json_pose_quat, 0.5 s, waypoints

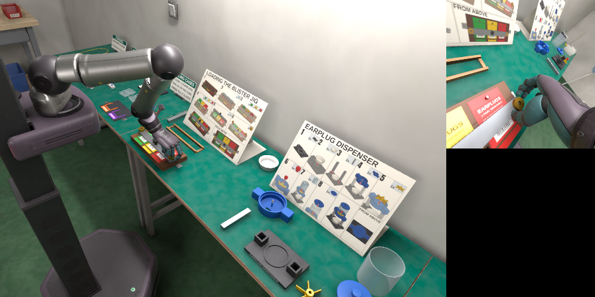R 399 -86 853, 0 0 -100, 45 -89 0, 35, tips 15 22 124, 24 71 125, 6 72 125, -10 40 66, -21 39 59. Base. Camera -114 -956 1683, 54 57 -62, 76 -65 5
{"arm": {"position": [0.399, -0.086, 0.853], "rotation": [0.001, -0.972, -0.233, 0.001], "gripper": 0.035, "thumb": [0.015, 0.022, 0.124], "index": [0.024, 0.071, 0.125], "middle": [0.006, 0.072, 0.125], "ring": [-0.010, 0.040, 0.066], "little": [-0.021, 0.039, 0.059]}, "base": [0.000, 0.000, 0.000]}

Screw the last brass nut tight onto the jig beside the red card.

{"arm": {"position": [0.399, -0.084, 0.854], "rotation": [0.002, -0.662, -0.750, -0.001]}}
